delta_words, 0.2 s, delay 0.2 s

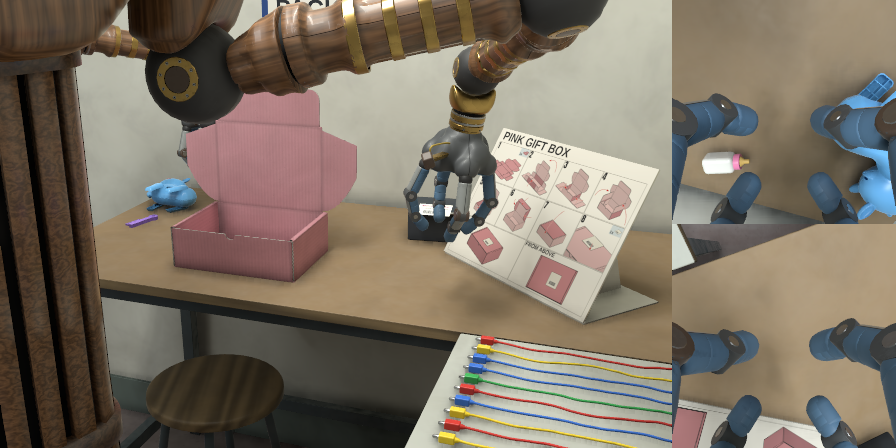R 193 459 1365, -15 98 11, -11 -12 99, 60, tips 0 -40 179, 40 0 179, 0 40 179, -40 0 179. L -328 510 1987, 5 100 -2, -75 2 -67, 62, tips 0 41 179, 40 0 179, 0 -41 179, -41 0 179. Base. Camera 626, 0 32 95, 100 1 0

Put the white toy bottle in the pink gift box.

R down 1 tipaway 0t500500500i500501500m500500500r500500500 L right 74 down 26 away 71 tipaway 1 ccw 4 tipleft 2t500499500i500500500m500500500r500500500 B500500500
